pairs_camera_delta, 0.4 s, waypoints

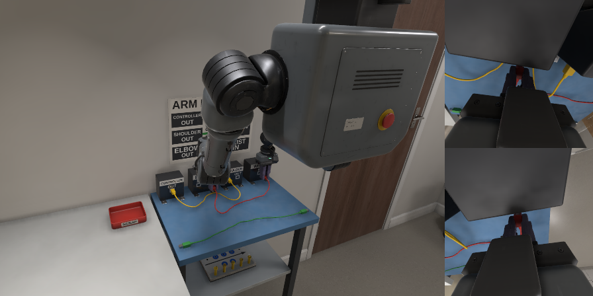R 206 137 1379, -5 91 40, 90 -13 41, 15. L -41 174 1267, -5 91 40, 90 -13 41, 15. Base. Camera 723, 5 -91 -40

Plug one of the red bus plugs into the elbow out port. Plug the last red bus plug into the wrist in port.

R: position x=-7 y=-7 z=+13 grip=-15 | L: position x=-8 y=-7 z=+12 grip=-15 | base forward=+0 left=+0 turn_left=+0.0
